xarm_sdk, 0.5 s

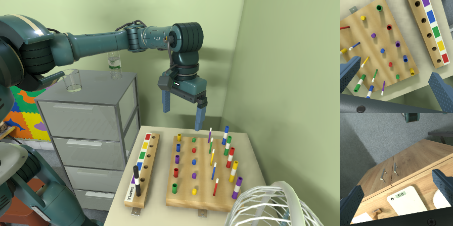R 306 -295 312, 0 0 -100, 0 100 0, 110. L 433 323 183, 0 1 -100, -92 39 0, 110. Base. Camera 568 -106 483, -31 78 -54, 93 38 2
right.set_servo_cartesian([306.0, -294.6, 312.0, 180.0, 0.0, 179.9])
right.set_gripper_position(850)
left.set_servo_cartesian([432.5, 323.2, 182.9, 179.8, 0.3, -113.1])
left.set_gripper_position(847)
base.move(0.0, 0.0, 0.0)

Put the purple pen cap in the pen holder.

right.set_servo_cartesian([306.1, -294.7, 312.1, 180.0, 0.0, 179.9])
left.set_servo_cartesian([429.3, 321.0, 103.6, 180.0, 0.1, -113.1])
left.set_gripper_position(368)
base.move(0.0, -0.2, 0.0)
